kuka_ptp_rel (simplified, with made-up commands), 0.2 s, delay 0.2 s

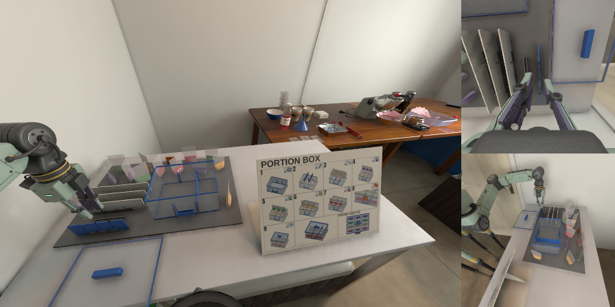R joints -86 105 79 100 -107 -98 88, 632 277 133, 0 0 -100, -97 25 0, 20. Torso joints 618. Base. Camera 238 -30 543, 75 -27 -60, -34 -94 0

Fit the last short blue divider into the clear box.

PTP_REL {A1 -0.02, A2 -0.38, A3 0.42, A4 0.21, A5 0.61, A6 0.33, A7 -0.24}
